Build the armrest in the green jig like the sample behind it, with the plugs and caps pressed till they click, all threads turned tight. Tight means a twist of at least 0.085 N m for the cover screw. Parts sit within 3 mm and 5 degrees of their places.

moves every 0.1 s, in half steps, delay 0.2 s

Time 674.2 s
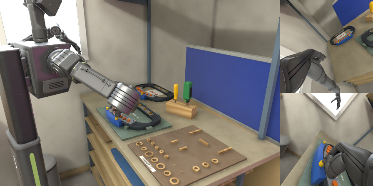C519 R466635532480594528471467590000t518537568i514543605m505537562r491534556l481533551e487570432 L382562639501600500425501433081t513510603i518411604m503410605r489410602l476412586e299549604

R496388498i499500500
R496406498i499500500
R498426498
R498454498
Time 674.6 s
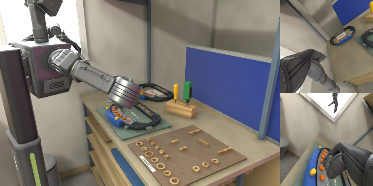C519 R466617532481594528471467590000t518537568i514540604m505537562r491534556l481533551e487562429 L382562639501600500425501433081t513510603i518411604m503410605r489410602l476412586e299549604

Ri500501500
R498490498
Ri500501500
Ri500498500
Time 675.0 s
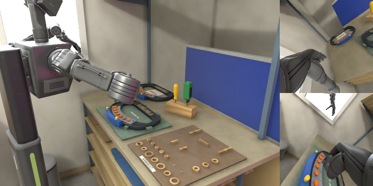C519 R466611532481594528471467590000t518537568i515540604m505537562r491534556l481533551e487560428 L383562639501600500425501433081t513510603i518411604m503410605r489410602l476412586e299549604

hold
hold
Ri500501500
Rt500500502i499504502m500500501
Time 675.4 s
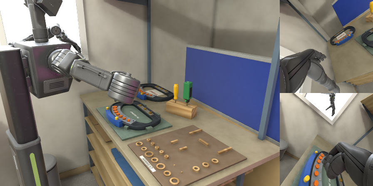C519 R466611532481594528471467590000t518537568i515539604m505537562r491534556l481533551e487560428 L383562639501600500425501433081t513510603i518411604m503410605r489410602l476412586e299549604

Rt499498515i499516504m500501510r500499504
Rt497484532i500533504m499511529r500501521l501498512
Rt496464535i503541500m498537540r498523543l499508532
Rt496455522i503536496m499549532r498546542l495536540
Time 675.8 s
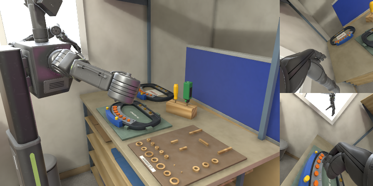C519 R466611532481594528471467590000t517537575i514548607m505536568r491533558l481533551e487560428 L383562639501600500425501433081t513510603i518411604m503410605r489410602l476412586e299549604

Rt498466507i503522496m500538516r498554526l494553525
Rt499481498i502510497m500521502r500533507l496548505
Rm500510499r500516499l500522496
Rr500507498l501508497
